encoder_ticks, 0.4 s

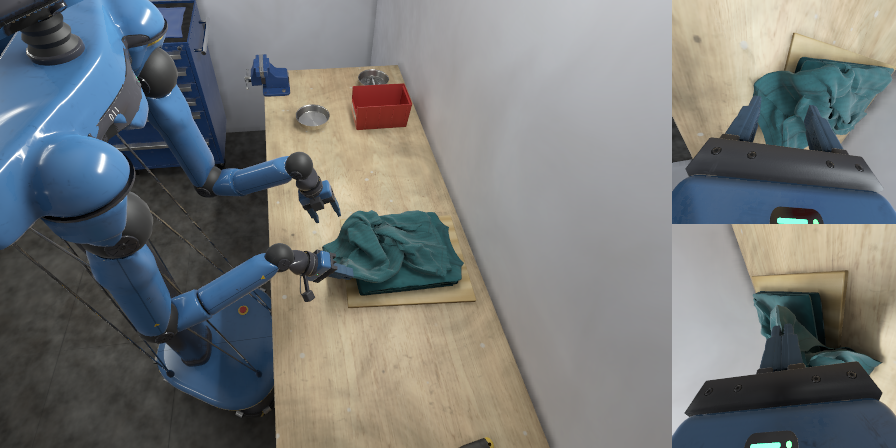R joints -23 -14 115 -26 -50 -56, 508 -116 1019, 83 -1 -56, -56 6 -83, 4. L joints -20 2 120 -3 -101 -73, 475 86 1045, 34 -7 -94, 94 -1 34, 62. Torso joints 818. Base. Camera 373 -624 1991, 11 57 -81, 99 -14 3
1787,1884,3359,1753,1476,1410,4,1823,2069,3409,2014,893,1221,62,818,0,0,2048

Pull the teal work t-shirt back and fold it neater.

1787,1884,3359,1753,1477,1410,0,1804,2087,3281,2034,919,1241,57,818,0,0,2048
